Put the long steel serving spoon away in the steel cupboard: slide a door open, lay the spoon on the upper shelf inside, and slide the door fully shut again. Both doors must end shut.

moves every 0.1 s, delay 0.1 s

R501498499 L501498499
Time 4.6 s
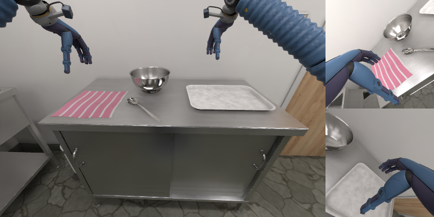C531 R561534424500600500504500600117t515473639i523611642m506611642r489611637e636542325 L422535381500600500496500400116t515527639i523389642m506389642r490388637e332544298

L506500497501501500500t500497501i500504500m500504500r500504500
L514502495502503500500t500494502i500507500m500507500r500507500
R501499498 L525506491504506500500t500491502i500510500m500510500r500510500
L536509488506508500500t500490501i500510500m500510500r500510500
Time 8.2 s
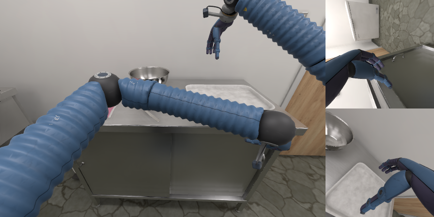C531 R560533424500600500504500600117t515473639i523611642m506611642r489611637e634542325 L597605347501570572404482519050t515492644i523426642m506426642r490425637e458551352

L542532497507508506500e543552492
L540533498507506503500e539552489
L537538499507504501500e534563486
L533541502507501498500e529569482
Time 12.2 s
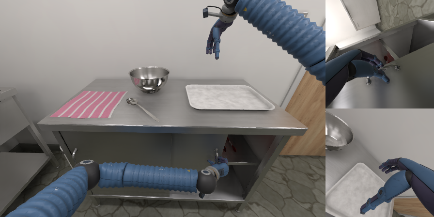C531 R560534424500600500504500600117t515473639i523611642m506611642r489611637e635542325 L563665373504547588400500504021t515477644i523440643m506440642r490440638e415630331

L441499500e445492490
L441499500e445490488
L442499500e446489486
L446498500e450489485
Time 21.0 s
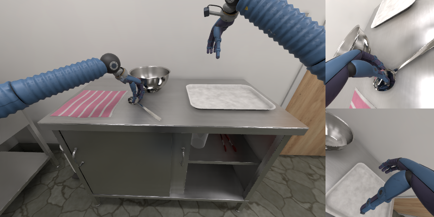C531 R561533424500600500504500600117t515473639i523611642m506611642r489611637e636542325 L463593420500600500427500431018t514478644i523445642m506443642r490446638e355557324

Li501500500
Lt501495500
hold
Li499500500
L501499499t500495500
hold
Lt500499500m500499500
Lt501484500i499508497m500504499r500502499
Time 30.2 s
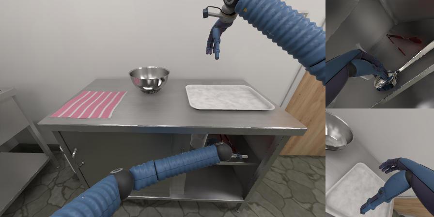C531 R560534424500600500504500600117t515473639i523611642m506611642r489611637e635542325 L579678399508597524495525403000t513464643i521450641m507449641r490451637e455638327

L499496500t499500500i499499500m500499500r500499500e500489508
Lt499500500e501491507
Li499499500m500499500r500499500
Lt500501500r500499500
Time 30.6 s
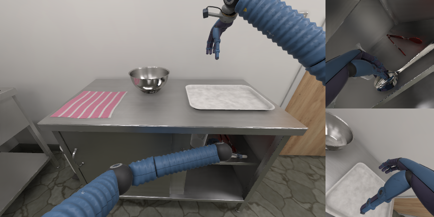C531 R560534424500600500504500600117t515473639i523611642m506611642r489611637e635542325 L579677400508597524495525403003t513466644i522448642m507447641r489450637e454633330

Lt500502500i499498499m500497499r500497500
L500497499t501509501i500493500m500493500r500493500
L500495498503500500500t502512501i501488500m499490501r500490500
L499492497505500500500t502513500i501488500m499489501r500489500
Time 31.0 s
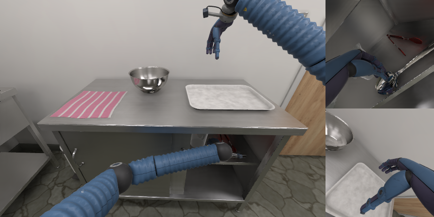C531 R560534424500600500504500600117t515473639i523611642m506611642r489611637e635542325 L579677399508597524495525403010t513469644i521445642m507443641r489446637e454633330

L499491497507500499500t501511500i501489500m499489501r500489500
L499490496508500499500t500511499i501490500m500489500r500489500
L499490491508500500500m500493500
L498490484507500500500i500498500m500498500e496502499
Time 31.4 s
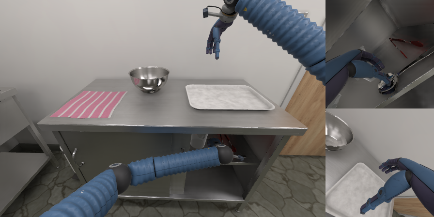C531 R560534424500600500504500600117t515473639i523611642m506611642r489611637e635542325 L580674399508594533495534406041t515485644i523429642m506428642r489431637e452634330

L498491471507501500500t500503500i500501500m500501500e495505497
L499492460507501502500m500502500
L503495455508502506500m500502500e505513490
L507498457508504511500
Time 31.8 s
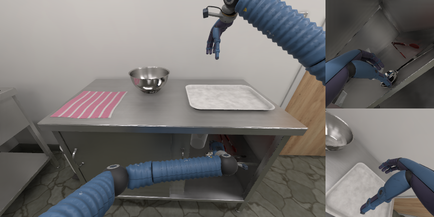C531 R560534424500600500504500600117t515473639i523611642m506611642r489611637e635542325 L579671388508590543494544410047t514489644i523428642m506427642r489428637e450636329

L509500462508505515500
L509501468507505516500
L509503470506505516500e522493501
L510503470506505517500e522500495
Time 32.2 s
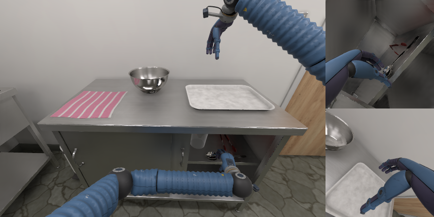C531 R560534424500600500504500600117t515473639i523611642m506611642r489611637e635542325 L582671373494584553479551417046t514490644i523428642m506428642r489428637e455637327

L509503470507505517500e521515484
L509504469507505516500e519524477
L508503471507505516500e517522478
L507502472507505516500e515517481
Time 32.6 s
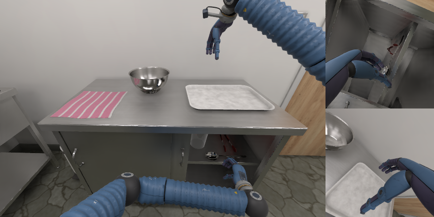C531 R560534424500600500504500600117t515473639i523611642m506611642r489611637e634542325 L586673359477574564458552425046t514490644i523428642m506428642r489428637e465643320

L502503474506506516500e509515484
L499502477506507516500e502514486
L493500481506508515500e494513489
L487499484505508515500e487512492
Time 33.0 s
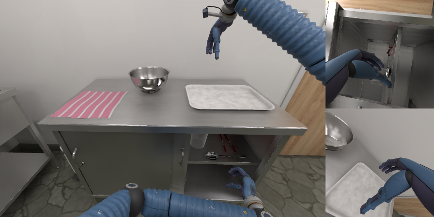C531 R560534424500600500504500600117t515473639i523611642m506611642r489611637e634542326 L586673350468562572442547433046t514490644i523428642m506428642r489428637e466648316

L480498488505509515500e477511495
L475496493504510514500e468511496
L468494498503511514500e459508500
L462492503503512513500
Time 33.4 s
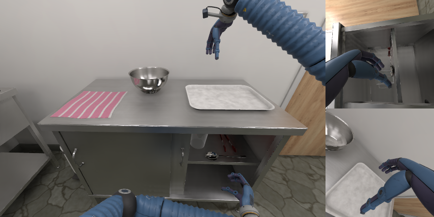C531 R560534424500600500504500600117t515473639i523611642m506611642r489611637e634542326 L579673346466550580424536446046t514490644i523428642m506428642r489428637e457653313

L455491509502513512500
L451489513501513512500e439476524
L449489515500512511500e438471524
L449488516500512510500e437467520
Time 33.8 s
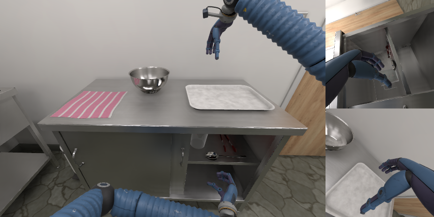C531 R560534424500600500504500600117t515473639i523611642m506611642r489611637e635542325 L559668350475541588409520465046t514490644i523428642m506428642r489428637e427644323

L449488517500511509500e436465516
L450488518500511509500e437462512
L454490516499510508500e443464508
L460490514499509507500e451466505
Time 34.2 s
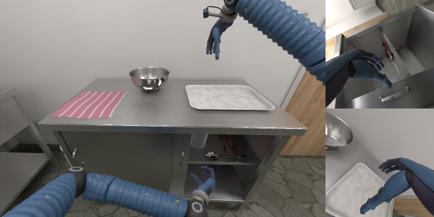C531 R560534424500600500504500600117t515473639i523611642m506611642r489611637e635542325 L541664356484538591403509479046t514490644i523428642m506428642r489428637e406633327

L471493510500507505500e465474502
L482495506500504503500
L491497502
L497498500500500501500
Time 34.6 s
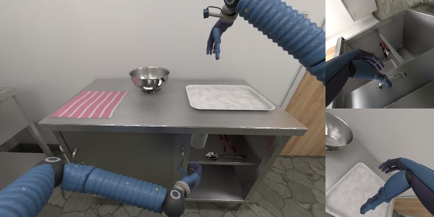C531 R561534424500600500504500600117t515473639i523611642m506611642r489611637e636542325 L528662361491537592401501490046t514490644i523428642m506428642r489428637e391621328

hold
L500498500500500500500
Lt500499500i500501500m500502500r500501500
L499500506t500495500i500504500m500505500r500505500
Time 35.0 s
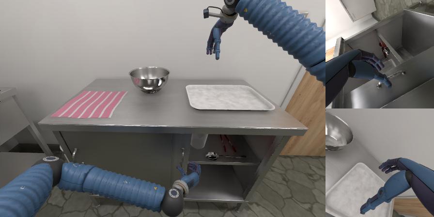C531 R561534424500600500504500600117t515473639i523611642m506611642r489611637e636542325 L528662362491537592401500490046t514490644i523428642m506428642r489428637e390621328

L498503514t500492500i500508500m500508500r500508500
L497505522t500490500i500510500m500510500r500510500
L497506525t500495500i500504500m500505500r500505500e498494503
L498505521t500495500i500504500m500504500r500504500
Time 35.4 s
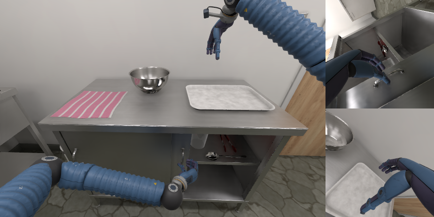C531 R561534424500600500504500600117t515473639i523611642m506611642r489611637e636542325 L527664370490537592401500490025t515479644i523438642m506439642r489438637e389619329

L498503515t500496500i500501500m500501500
L499501507t501488500i499506498m500503499
L500499502t501500500i500502500m500501500
L508498500t500501500
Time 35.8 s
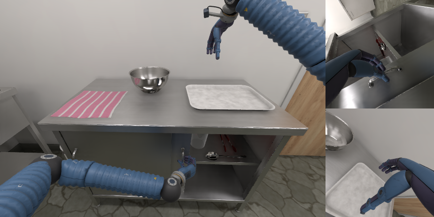C531 R561534424500600500504500600117t515473639i523611642m506611642r489611637e636542325 L527665374490537592401500490019t515476644i522442641m506441641r489440637e389619329

L517498499
L530498499t500497500e530506509
L542498498t500492500e542507512
L551498498t500489500e550509512
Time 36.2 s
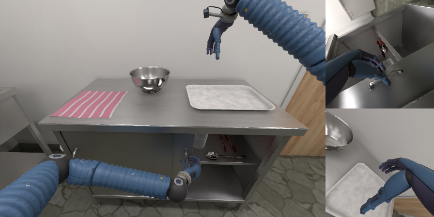C531 R561534424500600500504500600117t515473639i523611642m506611642r489611637e636542325 L535665374490537592401500490029t515485644i523441642m506441642r489440637e395620331

L555498498t500488500e554510510
L556498498t501487500e556509508
L556498498t501487499e556508506
L556498498e555507504
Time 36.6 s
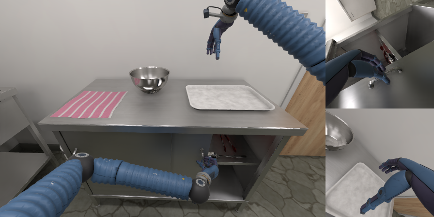C531 R561534424500600500504500600117t515473639i523611642m506611642r489611637e635542325 L557666373490537592401500490024t514480644i523441642m506441642r489440637e416624335

L556497498t501489499e555506501
L555497498e555505499
L555498497t501494500e555503497
L555498497t500495500e554506493
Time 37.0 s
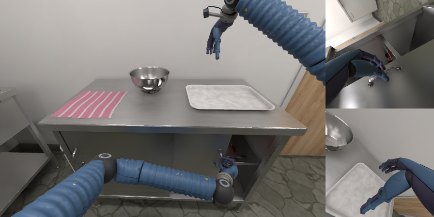C531 R561534424500600500504500600117t515473639i523611642m506611642r489611637e635542325 L579665372490537592401500490017t515473644i523441642m506441642r489440637e438626336

L556497498t501496500e552522480
L556498497t501495500e551535468
L555498497e552524471
L554498497e554506480
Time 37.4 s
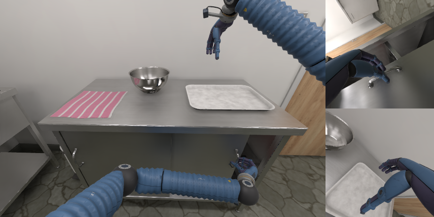C531 R560534424500600500504500600117t515473639i523611642m506611642r489611637e635542325 L605666371490538592401499489020t514477644i523441642m506441642r489440637e465636326

L554497498e554496485
L549498498e550493486
L542497498e543493486
L530497498e532494489
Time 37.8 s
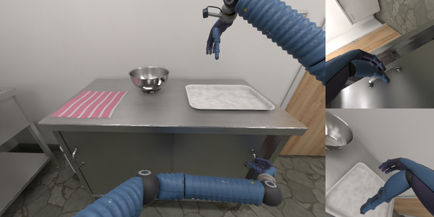C531 R560534424500600500504500600117t515473639i523611642m506611642r489611637e634542326 L625666370490537592401499489021t515477644i523441642m506441642r489440637e484633321

L520498498
L513497499
L510497499
L508498499
